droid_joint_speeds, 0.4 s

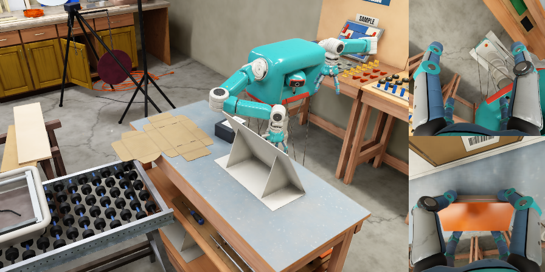R joints 35 79 -39 117 -99 86 101, 380 -397 26, 0 0 -100, -53 85 0, 81, tips 0 -49 123, 50 0 123, 0 45 123, -46 0 123. L joints 111 21 -65 86 -70 99 2, 351 -53 276, 0 0 -100, 0 -100 0, 126, tips 0 73 123, 73 0 123, 0 -73 123, -73 0 123. Torso joints 439. Base. Camera 1449 -1490 1067, -71 46 -54, 54 84 0

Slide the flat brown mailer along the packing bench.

[0.24, 0.17, 0.19, 0.06, 0.37, 0.27, 0.02, 0.00, 0.000, -0.051, -0.001, 0.050, 0.000, 0.000, 0.000, 0.060, 0.001, -0.057, 0.000, 0.001, 0.00, 0.00, 0.00, 0.00, 0.00, 0.00, 0.00, 0.00, 0.000, 0.000, 0.000, 0.000, 0.000, 0.000, 0.000, 0.000, 0.000, 0.000, 0.000, 0.000, 0.000, 0.000, 0.000, 0.000]
